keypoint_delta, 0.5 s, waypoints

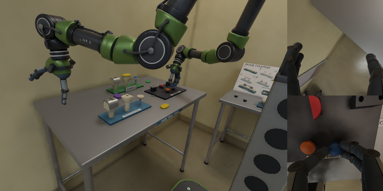R 240 327 1039, 1 100 2, 69 -2 73, 22, tips 0 -20 145, 12 18 147, -12 19 146. L -359 221 546, -54 83 15, 80 56 -22, 126, tips 0 75 145, 12 -74 147, -12 -74 147. Base. Camera 1240, 2 38 92, 100 -6 0

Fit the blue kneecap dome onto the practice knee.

R371468356511500511490501489t500512496i500490497m500491497 L500500500 B500500500
